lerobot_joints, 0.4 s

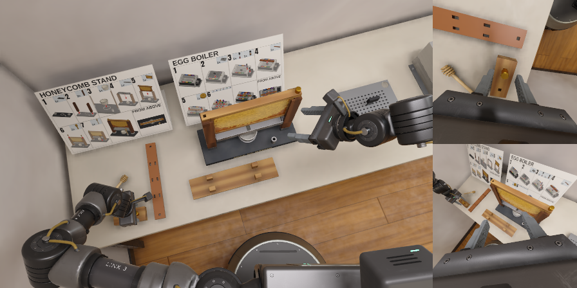R joints 105 18 -83 122 -61 -13 136, 477 51 467, 35 60 -72, 86 -50 0, 70. L joints 75 81 -121 99 -45 -9 25, 305 581 71, 0 0 -100, -98 -17 0, 46. Torso joints 855. Base. Camera 146 231 1284, 32 4 -95, 0 -100 -5
{"right_j1.pos": 105.4, "right_j2.pos": 18.3, "right_j3.pos": -83.0, "right_j4.pos": 122.1, "right_j5.pos": -61.3, "right_j6.pos": -13.3, "right_j7.pos": 136.0, "right_grip.pos": 64, "left_j1.pos": 75.2, "left_j2.pos": 81.1, "left_j3.pos": -120.8, "left_j4.pos": 99.3, "left_j5.pos": -45.2, "left_j6.pos": -8.8, "left_j7.pos": 25.2, "left_grip.pos": 42, "t1.pos": 854.6, "forward.pos": 0.0, "left.pos": 0.0, "turn_left.pos": 0.0}

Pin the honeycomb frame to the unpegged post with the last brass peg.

{"right_j1.pos": 105.4, "right_j2.pos": 18.3, "right_j3.pos": -82.9, "right_j4.pos": 122.0, "right_j5.pos": -61.4, "right_j6.pos": -13.2, "right_j7.pos": 136.0, "right_grip.pos": 64, "left_j1.pos": 74.3, "left_j2.pos": 79.1, "left_j3.pos": -123.9, "left_j4.pos": 97.3, "left_j5.pos": -41.1, "left_j6.pos": -8.5, "left_j7.pos": 25.3, "left_grip.pos": 42, "t1.pos": 854.2, "forward.pos": 0.0, "left.pos": 0.0, "turn_left.pos": 0.0}
